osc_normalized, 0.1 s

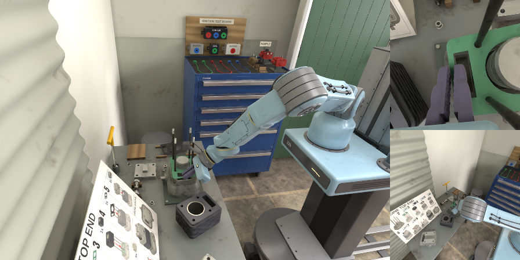R 632 17 107, 73 -6 -68, 0 -100 8, 6. Camera 746 663 691, -18 -84 -51, -98 18 5

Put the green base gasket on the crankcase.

[0.000, -0.002, -0.024, 0.039, -0.003, -0.001, 1.00]
